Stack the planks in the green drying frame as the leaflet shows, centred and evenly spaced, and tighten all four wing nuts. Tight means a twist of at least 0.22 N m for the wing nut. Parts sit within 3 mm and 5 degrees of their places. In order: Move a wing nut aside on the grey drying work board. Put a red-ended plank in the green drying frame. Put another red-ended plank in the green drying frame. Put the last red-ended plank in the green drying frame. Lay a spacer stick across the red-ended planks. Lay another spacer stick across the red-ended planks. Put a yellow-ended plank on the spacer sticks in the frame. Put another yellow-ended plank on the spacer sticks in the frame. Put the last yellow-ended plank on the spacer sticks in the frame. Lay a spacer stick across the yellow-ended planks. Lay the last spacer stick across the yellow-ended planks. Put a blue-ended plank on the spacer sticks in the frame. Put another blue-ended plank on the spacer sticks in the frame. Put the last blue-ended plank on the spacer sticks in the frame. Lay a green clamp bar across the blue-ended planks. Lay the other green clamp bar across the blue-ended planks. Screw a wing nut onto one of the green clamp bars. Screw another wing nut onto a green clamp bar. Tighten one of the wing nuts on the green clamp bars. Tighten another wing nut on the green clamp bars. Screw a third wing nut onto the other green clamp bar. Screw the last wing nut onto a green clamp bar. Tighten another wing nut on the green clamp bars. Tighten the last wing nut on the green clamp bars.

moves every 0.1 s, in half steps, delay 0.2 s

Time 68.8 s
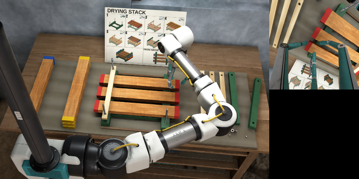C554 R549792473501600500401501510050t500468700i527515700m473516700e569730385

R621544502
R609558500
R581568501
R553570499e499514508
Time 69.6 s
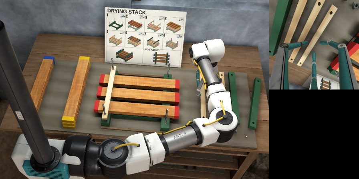C554 R581811474500600500401500510050t500468700i527515700m473516700e571735382

hold
hold
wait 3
R496506497
R496516497
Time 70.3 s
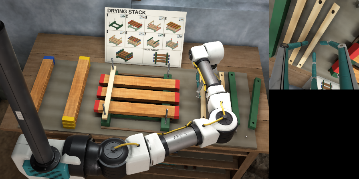C554 R581813474500600500401500510050t500468700i527515700m473516700e571736382

R496526499
R496526499
R496522499
R496514497
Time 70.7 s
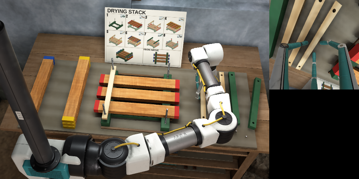C554 R581817474500600500401500510050t500468700i527515700m473516700e571736382

hold
hold
hold
Rt500503500i498499500m503498500
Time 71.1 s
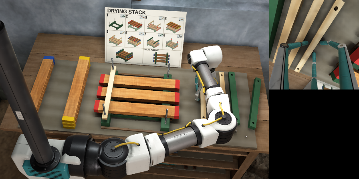C554 R581820474500600500401500510050t500468700i527515700m473516700e570738382

Rt500509500i493496500m507496500
Rt500512500i490494500m511494500
Rt500512500i490494500m510494500
Rt500503499i496498499m504498499
Rt500507497i494495497m506495497
Rt500511495i490492495m510492495
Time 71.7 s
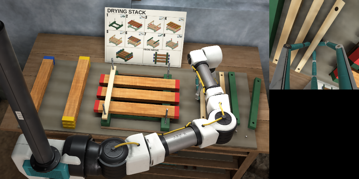C554 R581820474500600500401500510030t500478700i518511700m482511700e570738382

Ri491492496m509492496
Rt500513497i492491497m508491497
Rt500512497i496491498m504491498
Ri498491498m502490498
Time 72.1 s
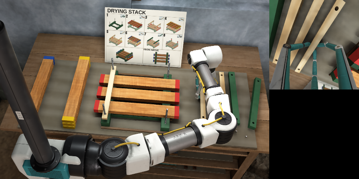C554 R581820474500600500401500510023t500478699i513511697m488511697e570738382

hold
Ri499490499
Ri493493497m507493497
R498494498
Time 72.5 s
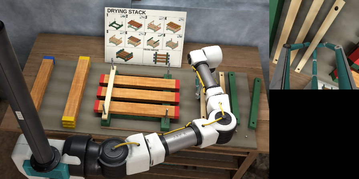C554 R581820474500600500401500510022t500478699i512510697m488510697e570738382

R498484498
R498468498
R496442499
R494420497
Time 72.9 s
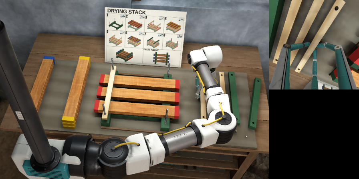C554 R581819474500600500401500510021t500478699i511510697m489510697e571737382

R488398496
R480384495
R471376492e497466504
R459376490e497464506
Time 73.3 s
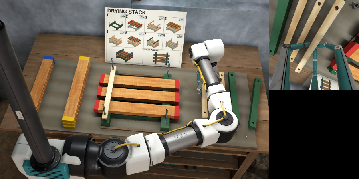C554 R581807474501600501401500510021t500478699i510510697m490510697e571735381

R443384486
R426400482
R406422479
R391444473
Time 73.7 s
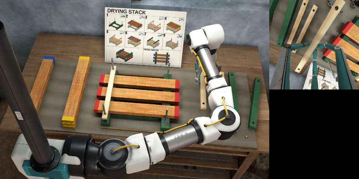C554 R574786473501600501401501510021t500478699i510510697m490510697e571729381

R381468472
R379486472
R385496472e500494500
R395500474
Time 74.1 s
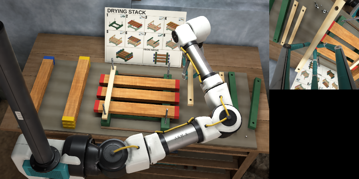C554 R557775469501600501401501510021t500478699i510510697m490510697e571726381

R412500478
R428502482
R449506487
R467508490
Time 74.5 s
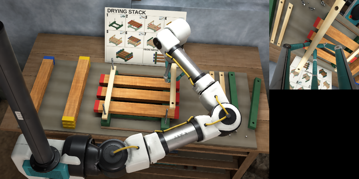C554 R538775465501600501401501510021t500478699i510510697m490510697e570725382

R483504494
hold
hold
hold
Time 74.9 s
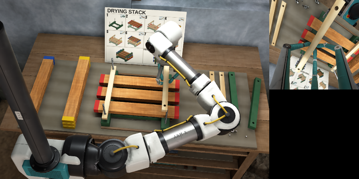C554 R531777463501600500401501510021t500478699i510510697m490510697e570726383

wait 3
R498498498
R502500498501500496500
R504504499
R506504499501500494500
R506504497501500494500
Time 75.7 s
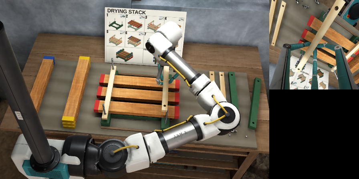C554 R531777463501600500401501510021t500478699i510510697m490510697e570726383

R508504497501500494500
R508504497
R506506497
R504508499
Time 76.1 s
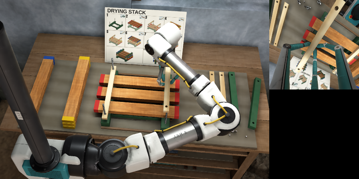C554 R533779463505600501401504510021t500478699i510510697m490510697e570726383

R500508498
R498510498
R498510498
R498510498
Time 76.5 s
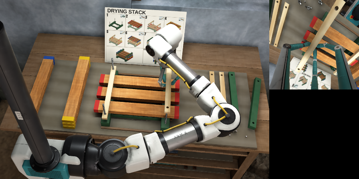C554 R534780463505600501401505510021t500478699i510510697m490510697e570727382

R498508500
hold
R496502497
hold
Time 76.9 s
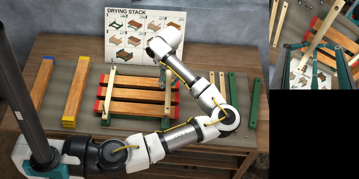C554 R535783463505600501401505510021t500478699i510510697m490510697e571728382

hold
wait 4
R498510500
R498524500
R498544498
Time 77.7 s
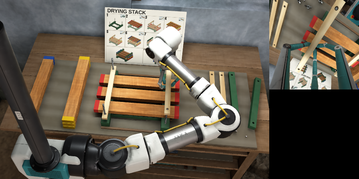C554 R534783463505600501401505510021t500478699i510510697m490510697e571728381

R498554498
R496558497
R496554497
R496548497e503508492
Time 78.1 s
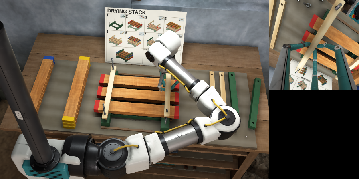C554 R535790463505600501401505510021t500478699i510510697m490510697e571730381

R498540498
R498534498
R498526498
R498520498
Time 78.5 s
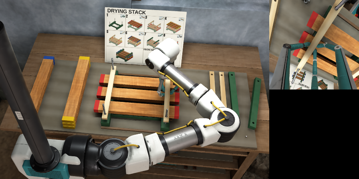C554 R534800463505600501401505510021t500478699i510510697m490510697e571732380

R498512498
R498506498
hold
hold
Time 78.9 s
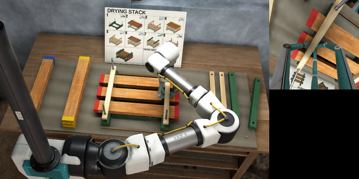C554 R534804463505600501401505510021t500478699i510510697m490510697e571733380

R498498500t500508498i499495499m501495499
R498496498t500491500i515504502m485504502
Rt500471501i533515503m467515503
R498494498t500469501i538518502m462518502
R496486497t500475500i533518501m468518500
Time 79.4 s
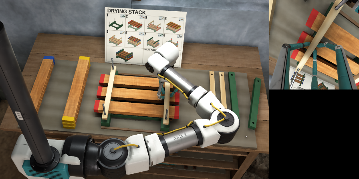C554 R535804463505600501401505510031t500474699i517511697m483511698e571733380

R492476499t500490499i516509499m485508499
R469464504i503502500m497501500
R440460508i498499500m503498500
R409466514500500500500i497498500
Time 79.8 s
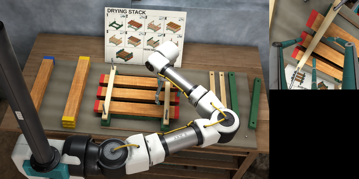C554 R534802463505600501401505510107t500443699i553531699m447531699e571733380

R389474517i498499500
R377484518500500502500e463490578
R372488519
R373492517
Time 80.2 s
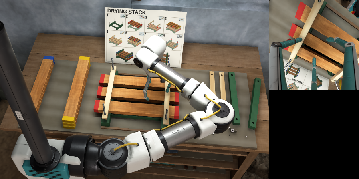C554 R518796466505600501401505510102t500443699i550529699m450529699e568731389

R373494517500500502500
R373496517
R372496519499500504500e439494581
R373496517
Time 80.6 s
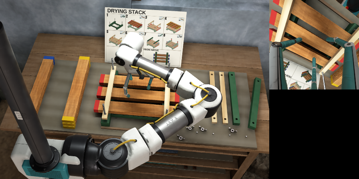C554 R496795469504600500401504511102t500443699i550529699m450529699e560730404

R372496519
R373496517
R372498519502500502500
R373500517e417498566
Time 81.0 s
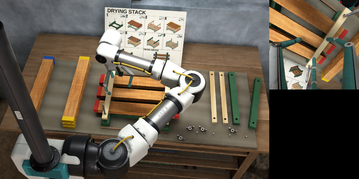C554 R474795473503600500401503511102t500443699i550529699m450529699e548729419

R373502517e413498561
R373502517499500504500e410498557
R375504518
R377508518
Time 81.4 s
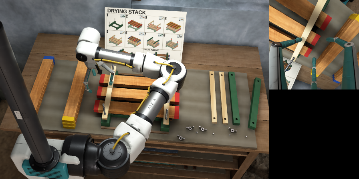C554 R451795477502600500401502511102t500443699i550529699m450529699e532728431

R383512517
R397516515502500502500
R420522511
R451526506
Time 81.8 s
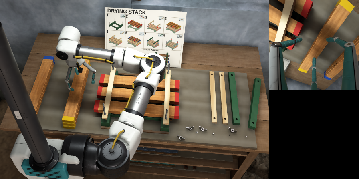C554 R430797480501600499401501511102t500443699i550529699m450529699e514729441

R476526501
R492516499
hold
hold
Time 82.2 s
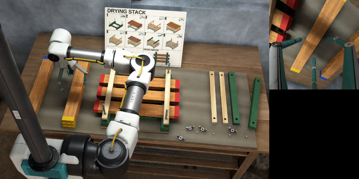C554 R421802481500600500401500511102t500443699i550529699m450529699e505732444

hold
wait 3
R496510497
R496522499
R496534499e500514500
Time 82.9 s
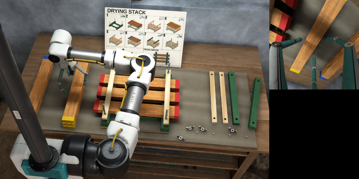C554 R421803482500600500401500511102t500443699i550529699m450529699e505733444

R498534500
R498528500
R498520500
hold
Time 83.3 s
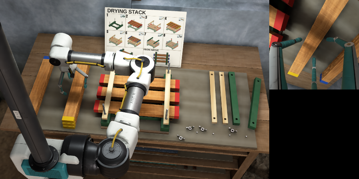C554 R421808482500600500401500511102t500443699i550529699m450529699e505735444

R498504498
hold
hold
hold
hold
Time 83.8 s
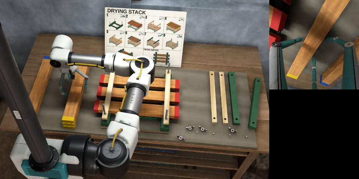C554 R421811482500600500401500511102t500443699i550529699m450529699e505736444

R498500498
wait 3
Rt500504500i497498500m503498500
Rt500509500i492495500m508496500
Rt500513500i489494500m511494500
Rt500512500i489494500m511494500
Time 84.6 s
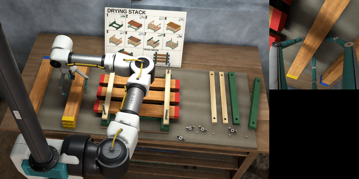C554 R421811482500600500401500511101t500443699i549529699m451528699e505736444

Rt500506500i490494500m510494500
Rt500498500i490494500m510494500
Rt500501500i500499500m500499500
Rt500515498i489493498m511493498
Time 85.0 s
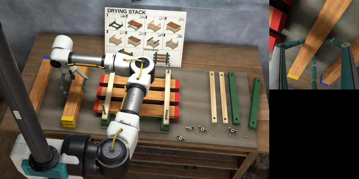C554 R421811482500600500401500511073t500456699i537522699m463522699e505736444

R500498498t500527495i474484492m526485492
Rt500533492i463478487m537478487
Rt500533492i472477489m528477489
Rt500540490i482475492m517475492
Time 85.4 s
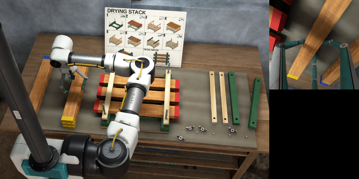C554 R421811482500600500401500511060t500457699i527520698m473520698e505736444

Rt500537492i492474495m508474495
Rt500537491i493473494m507473494
Ri494472494m506472494
Rt500536492i496473495m504473495
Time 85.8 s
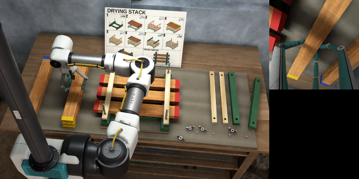C554 R421811482500600500401500511045t500457699i512519696m488519695e505736444

R498494500i497473495m502473495
R498482498i498473495m501473495
R498466498500498500500i499473495m500473495
R500444498500490500500t500539490i500472495m501472495
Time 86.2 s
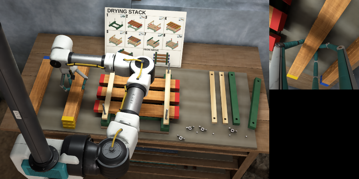C554 R421811482500600500401500511045t500456699i513517696m487517696e505736444

R503424496500482500500
R507406495500470500500t500540490i501471495m499472495
R513396490500462500500
R522392485500456500500e519444490
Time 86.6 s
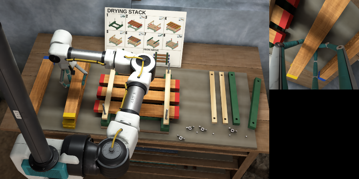C554 R422801482500600500400500504045t500454699i514515696m487515696e505733444

R533394480500456498500e532446484
R544400476500456498500e539452481
R553408469500454498500e547464478
R565422464500454500500e558464471
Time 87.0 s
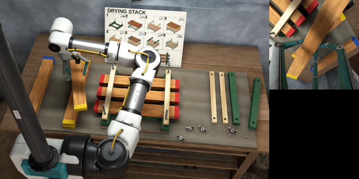C554 R426783479500600500402500478045t500453699i513515696m486514696e509723442

R574432459500454498500e572450459
R582444457500456498500e579454452
R587454453498456498500t500542490i502473496e581474450
R589468451498456500500e584496449
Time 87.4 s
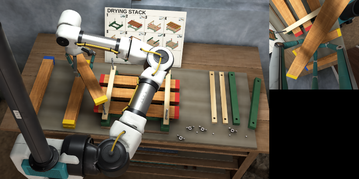C554 R439770473500600501413500451045t500453699i513514696m486514696e519716437

R593478452498456500500e585492441
R593486450500456498500e588484433
R594492448500456498500e584496429
R594498448500456498500e582514428
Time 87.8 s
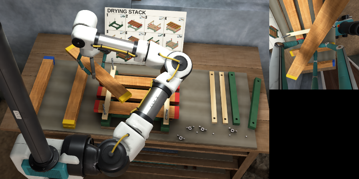C554 R455765465499600500429500430045t500453699i514514697m486514696e534712427

R593506450498456498500e580526428
R593512450498454498500e577530424
R591520452498454500500e573536419
R587530453500456500500e572540413
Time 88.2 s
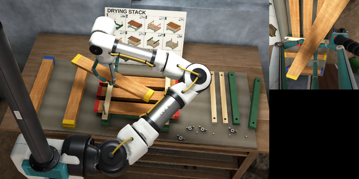C554 R472766456499600501451500413045t500453699i514514697m486514696e549713414

R583542455500456498500
R576558458500460498500
R568570463500464498500
R552582471m498474496
